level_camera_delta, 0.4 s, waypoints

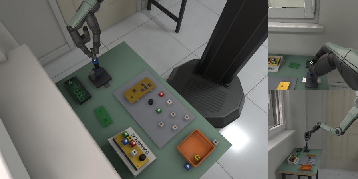R -154 523 437, 23 83 -51, -90 -1 -43, 0, tips 19 43 149, 22 67 151, 8 52 80, -14 50 71. Camera 1492, -1 88 48, 100 2 0

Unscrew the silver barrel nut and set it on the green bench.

R508424505500499500501t501505499i501496499m500500500r500500500
